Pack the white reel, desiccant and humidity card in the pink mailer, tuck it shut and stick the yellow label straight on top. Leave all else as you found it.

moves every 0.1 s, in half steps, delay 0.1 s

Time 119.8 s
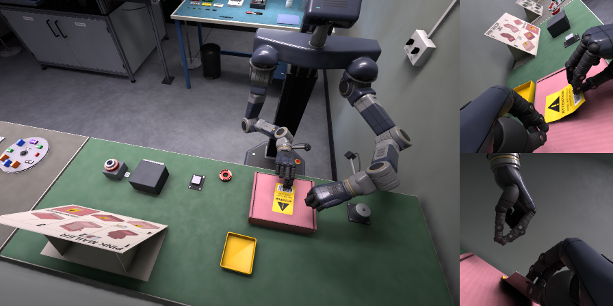C553 R558685348487556418492417445000t515541624i523553624m505551625r490543555l478542551e533719463 L575677328481598498597519513000t515459624i524450625m506450625r490459560l478460555e661657382

R497466486
R497458481
R496458483500498500500
R496464494500490500500
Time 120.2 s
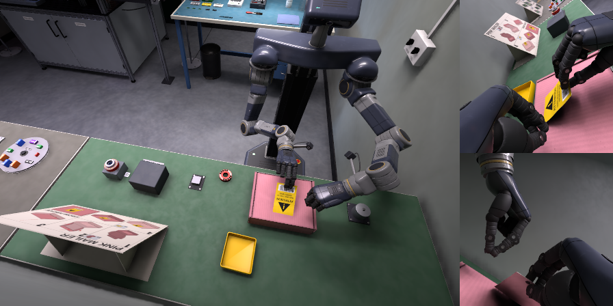C553 R558677344488556418493417445000t515541624i523553624m505551625r490543555l478542551e530717454 L575677327481598498597519513000t515459624i524450625m506450625r490459560l478460555e661657382

R496476505500484500500
R496498514500486500500
R500520520
R501534522
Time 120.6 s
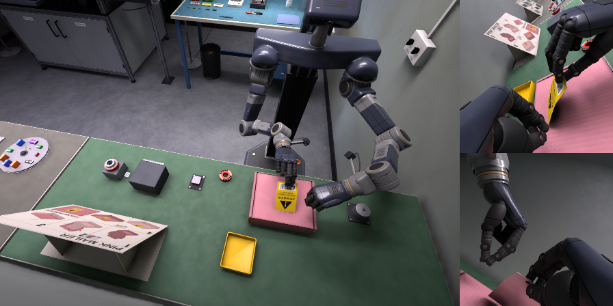C553 R557676346495556417497417444000t515541624i523553624m505551625r490543555l478542551e529718457 L575677328481598498597519513000t515459624i524450625m506450625r490459560l478460555e661657382

R501536522
R500536520
R500532515
R500520511
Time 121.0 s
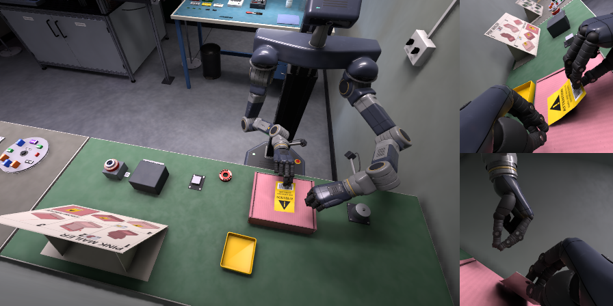C553 R558684350495556417497417444000t515541624i523553624m505551625r490543555l478542551e533720467 L575677328481598498597519513000t515459624i524450625m506450625r490459560l478460555e661657382

hold
R499500502
hold
L497500503
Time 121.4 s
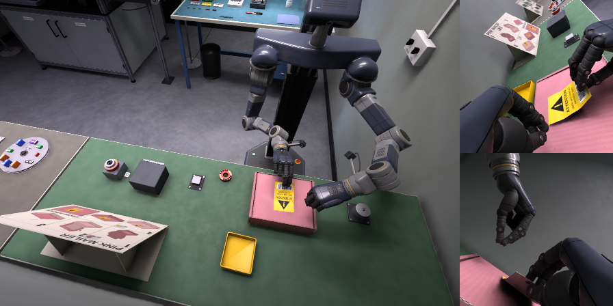C553 R558685350495556417497417444000t515541624i523553624m505551625r490543555l478542551e533720468 L575677328481598498597519513000t515459624i524450625m506450625r490459560l478460555e661657382

L475508507
L450518509
L433526511e457504493
L428530511e455502494
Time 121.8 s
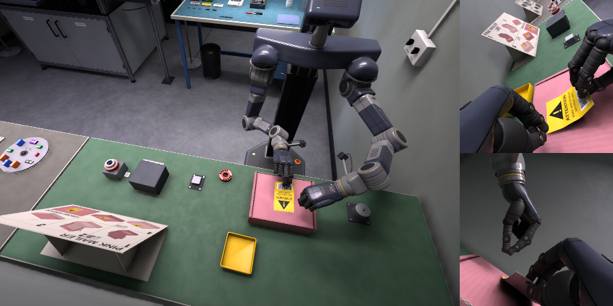C553 R558685350495556417497417444000t515541624i523553624m505551625r490543555l478542551e533720468 L566681329481598498597519513000t515459624i524450625m506450625r490459560l478460555e655658381

L441534512
L459538511
L479534508
L495530507
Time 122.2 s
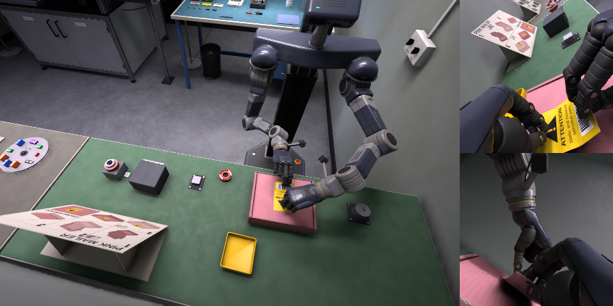C553 R558685350495556417497417444000t515541624i523553624m505551625r490543555l478542551e533720468 L556689330481598498597519513000t515459624i524450625m506450625r490459560l478460555e649660381

L501522507
L503518508
L502516505t502487495i498507497m499507496l501500501
L500516504t504476489i496513495m499513493r500500499l501500500
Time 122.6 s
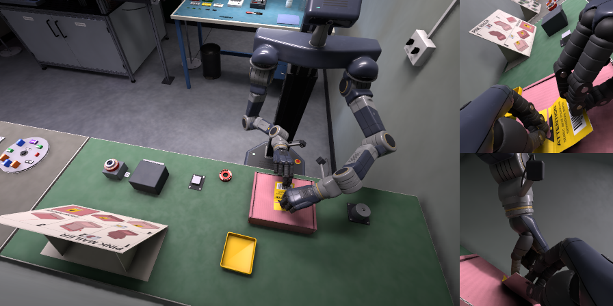C553 R558685350495556417497417444000t514541624i523552624m505551625r490543555l478542551e533720468 L557691331480598497597520513000t514456623i524450625m506449625r490459560l479460555e650662382

Lt505471485i495516493m498516491r500499498l500499498
Lt505473485m500514492r500499497
Rt501510497i499495498m500494497 Lm500513492l500499498
Rt500503499i500498499m500498499 Lr500499498l500499498
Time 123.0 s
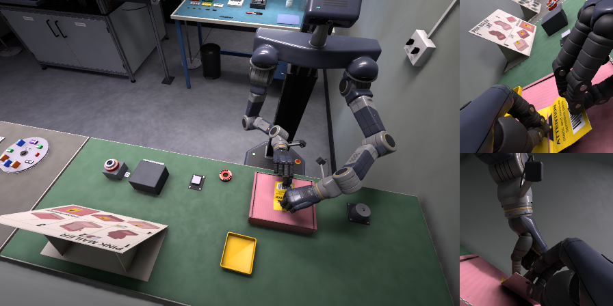C553 R558685350495556417497417444000t514541624i523552624m505551625r490543555l478542551e533720468 L556691331480598497597520513000t516453622i525452625m506452624r490458558l478459553e650663382

Rt500499500i500501500m500501500 Li494513493r500499498
Rt500498500i500502500m500502500
Rt500497500i500504500m500503500
Rt500496500i500505500m500504500 Li495514493
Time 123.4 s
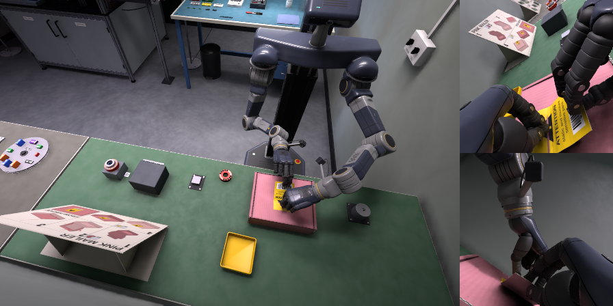C553 R558685350495556417497417444000t514539625i524554624m505553625r490543555l478542551e533720468 L556691331480598497597520513000t516452622i524451625m506452623r490457556l478458551e650663382

Rt500487500i500511501m500511501r500498504l500498504
Rt500487499i500509501m501511500r500499503l500499503 Li495515493
Rt500489499r500498506l501498505 Li496516492
Rt500494499m501503500l500500503 Lt503479488i496514494m498511494r500499499l500500499
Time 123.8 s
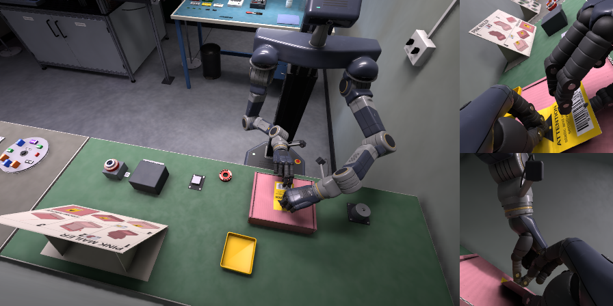C553 R558685350495556417497417444025t515525624i524565625m505565625r490542559l478540554e533720468 L556691331480598497597520513000t516452622i525451625m506452623r490457556l478458551e650663382

Rl500500503 Lt502487493i497508497m498507497r500499498l500499498
R503496512504504500500r500500502l500500502 Lt500495497i498504498m498502499
R506494522507510499500t500501500r500500502 Lt499504500i499499500m499498501r499499498l500499498
R507490529510512498500r500500502l500500501 Lt500504501i500498501m501497502r500500501l501501501
